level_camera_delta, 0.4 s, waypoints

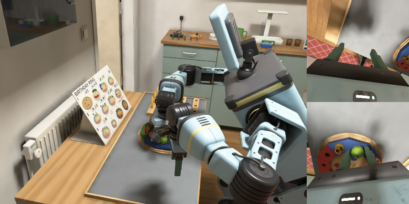R 71 709 1024, 0 100 -1, -95 -1 -30, 40. L 102 631 753, 0 100 -1, -5 1 100, 80. Base. Camera 781, 1 45 89, 100 -3 0

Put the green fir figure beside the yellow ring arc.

R500495501500500500506 L500500500 B500500500
